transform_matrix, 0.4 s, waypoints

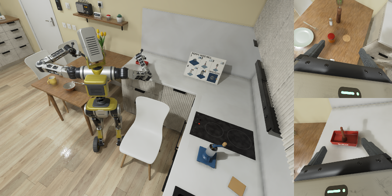R 621 -407 147, 82 -16 -55, -19 -98 1, 110. L 484 287 237, 70 -19 -69, -27 -96 0, 108. Base. Camera -1111 -317 1058, 73 -9 -68, -7 -100 6
right matrix: 0.545 -0.190 0.817 0.621 -0.098 -0.982 -0.163 -0.407 0.833 0.009 -0.554 0.147; gripper: 0.110
left matrix: 0.668 -0.266 0.695 0.484 -0.183 -0.964 -0.193 0.287 0.721 0.002 -0.692 0.237; gripper: 0.108
base: 0.000 0.000 0.000

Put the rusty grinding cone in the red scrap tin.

right matrix: 0.550 -0.186 0.814 0.619 -0.096 -0.983 -0.159 -0.407 0.830 0.009 -0.558 0.149
left matrix: 0.668 -0.269 0.694 0.485 -0.187 -0.963 -0.193 0.287 0.720 -0.002 -0.694 0.237
